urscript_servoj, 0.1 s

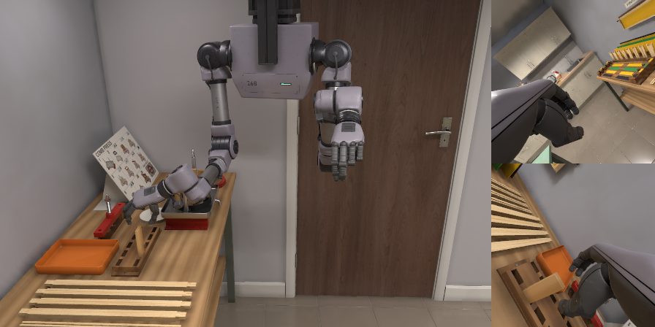R joints 2 -7 84 -62 -76 63, 435 -363 152, -13 -39 -91, 53 -81 27, 54, tips 15 12 124, 24 81 126, 5 81 125, -11 40 66, -27 37 59. L joints 15 2 132 -1 -92 -1, 508 288 410, 29 6 -95, -96 0 -29, 22, tips 15 -28 124, 22 -66 126, 5 -65 125, -11 -40 66, -27 -37 60. Torso joints 785. Base. Camera 1490 357 815, -89 -29 -36, -30 95 -3
servoj([0.0354, -0.1187, 1.4640, -1.0851, -1.3254, 1.0989]) # right
rq_move(111) # right
set_thumb([0.015, 0.012, 0.124]) # right
set_index([0.024, 0.081, 0.126]) # right
set_middle([0.005, 0.081, 0.125]) # right
set_ring([-0.011, 0.040, 0.066]) # right
set_little([-0.027, 0.037, 0.059]) # right
servoj([0.2588, 0.0368, 2.2989, -0.0195, -1.6129, -0.0198]) # left
rq_move(196) # left
set_thumb([0.015, -0.028, 0.124]) # left
set_index([0.022, -0.066, 0.126]) # left
set_middle([0.005, -0.065, 0.125]) # left
set_ring([-0.011, -0.040, 0.066]) # left
set_little([-0.027, -0.037, 0.060]) # left
set_torso([0.785])
set_base([0.000, 0.000, 0.0000])

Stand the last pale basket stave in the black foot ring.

servoj([0.0662, -0.0835, 1.5193, -0.9020, -1.4185, 1.1743]) # right
rq_move(110) # right
set_thumb([0.015, 0.011, 0.124]) # right
set_little([-0.027, 0.038, 0.059]) # right
servoj([0.2591, 0.0354, 2.2986, -0.0209, -1.6130, -0.0209]) # left
